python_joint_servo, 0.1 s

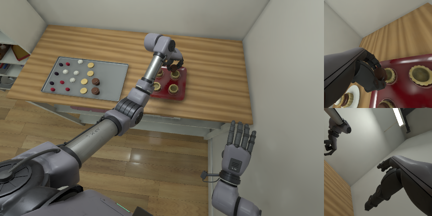R joints -29 20 141 162 12 -162, 416 -173 1003, 90 -3 -43, 42 30 86, 96, tips 15 -12 123, 26 105 124, 5 106 125, -16 106 122, -40 102 103. L joints 44 -1 64 22 -80 -38, 683 194 888, 0 0 -100, -76 65 0, 38, tips 15 -19 124, 23 -72 125, 5 -72 125, -12 -42 58, -28 -39 52. Torso joints 437. Base. Camera 210 26 1525, 32 17 -93, 46 -89 0
right.servo_j([-0.508, 0.347, 2.460, 2.829, 0.207, -2.829])
right.gripper.move(0.096)
right.move_thumb(0.015, -0.012, 0.123)
right.move_index(0.026, 0.105, 0.124)
right.move_middle(0.005, 0.106, 0.125)
right.move_ring(-0.016, 0.106, 0.122)
right.move_little(-0.040, 0.102, 0.103)
left.servo_j([0.775, -0.016, 1.125, 0.387, -1.393, -0.663])
left.gripper.move(0.038)
left.move_thumb(0.015, -0.019, 0.124)
left.move_index(0.023, -0.072, 0.125)
left.move_middle(0.005, -0.072, 0.125)
left.move_ring(-0.012, -0.042, 0.058)
left.move_little(-0.028, -0.039, 0.052)
torso.move(0.437)
base.move(0.000, 0.000, 0.000)

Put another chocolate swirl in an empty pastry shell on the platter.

right.servo_j([-0.508, 0.348, 2.460, 2.833, 0.206, -2.831])
left.servo_j([0.789, -0.037, 1.063, 0.368, -1.341, -0.672])
left.gripper.move(0.023)
left.move_thumb(0.015, -0.026, 0.123)
left.move_index(0.023, -0.069, 0.125)
left.move_middle(0.005, -0.068, 0.124)
left.move_ring(-0.011, -0.041, 0.058)
left.move_little(-0.027, -0.039, 0.052)
